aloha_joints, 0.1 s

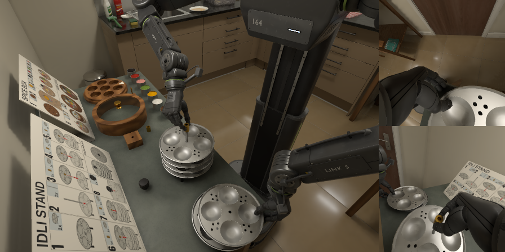R joints 66 55 -103 121 28 -34 82, 416 -83 183, -14 38 -91, 94 34 0, 7, tips 13 25 105, 13 50 106, 5 38 53, -9 36 47, -18 35 43. L joints 73 42 -130 96 65 -46 -157, 403 227 23, 38 -40 -84, 57 -61 55, 27, tips 13 -19 105, 19 -58 105, 5 -59 105, -8 -33 55, -18 -33 50. Torso joints 921. Base. Camera 746 297 632, -50 -55 -67, -72 69 -2
[1.266, 0.726, -2.275, 1.676, 1.131, -0.795, -2.733, 0.34, 0.013, -0.019, 0.105, 0.019, -0.058, 0.105, 0.005, -0.059, 0.105, -0.008, -0.033, 0.055, -0.018, -0.033, 0.050, 1.148, 0.957, -1.803, 2.111, 0.491, -0.589, 1.430, 0.08, 0.013, 0.025, 0.105, 0.013, 0.050, 0.106, 0.005, 0.038, 0.053, -0.009, 0.036, 0.047, -0.018, 0.035, 0.043, 0.921, 0.000, 0.000, 0.000]

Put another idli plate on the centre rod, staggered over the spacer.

[1.248, 0.759, -2.260, 1.695, 1.051, -0.724, -2.698, 0.28, 0.013, -0.023, 0.104, 0.019, -0.058, 0.105, 0.005, -0.059, 0.105, -0.008, -0.033, 0.055, -0.017, -0.033, 0.049, 1.148, 0.957, -1.803, 2.112, 0.491, -0.590, 1.430, 0.00, 0.015, 0.038, 0.101, 0.015, 0.037, 0.101, 0.005, 0.038, 0.053, -0.009, 0.036, 0.046, -0.018, 0.035, 0.043, 0.921, 0.000, 0.000, 0.000]
